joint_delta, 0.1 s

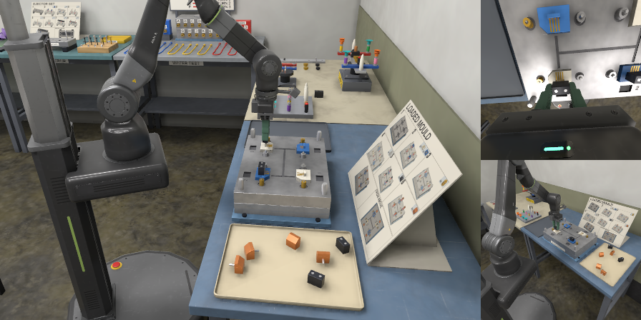R joints 8 36 97 0 48 15, 491 -124 138, -1 0 -100, -39 -92 0, 33. Torso joints 505. Base. Camera 104 -1207 687, 23 84 -49, 96 -28 -2

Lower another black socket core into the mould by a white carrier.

R496505498499498508489 B500500500
